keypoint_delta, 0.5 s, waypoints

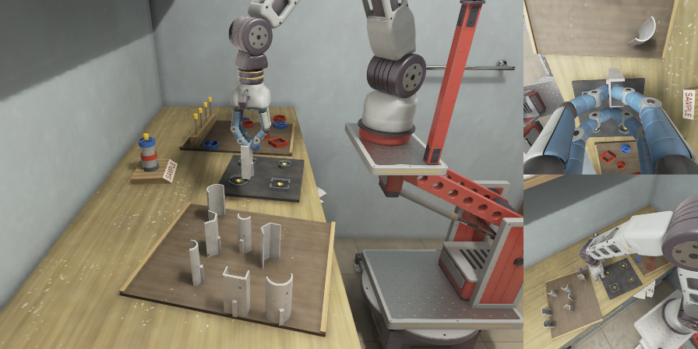R -24 350 826, 0 100 -1, -99 0 17, 0, tips 18 -8 146, 18 6 146, -18 5 146, -18 -5 145. Base. Camera 531, 0 48 88, 100 -1 0

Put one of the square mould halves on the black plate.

R586547560499500500499500500t500515492i500478487m500478487r500522487
